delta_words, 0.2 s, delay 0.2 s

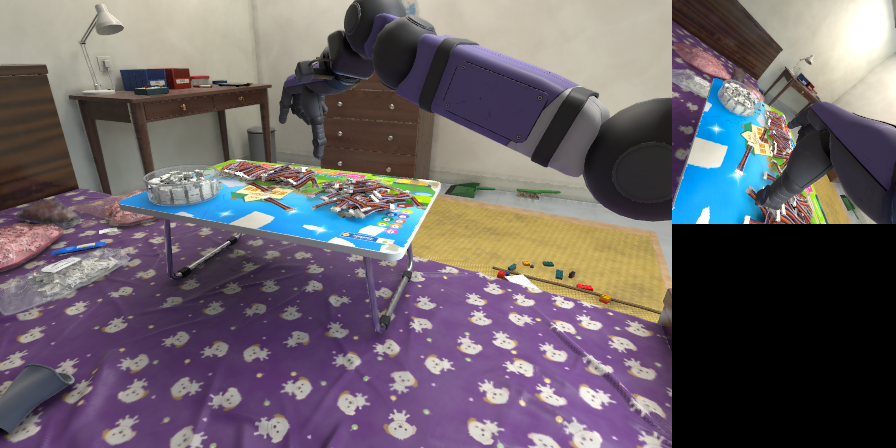R -63 120 667, -17 94 30, -58 -34 74, 65, tips 15 -10 122, 15 103 119, 7 36 87, -9 31 78, -18 32 70. Base. Camera 494, 0 40 92, 100 1 0

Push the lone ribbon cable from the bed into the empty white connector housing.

done
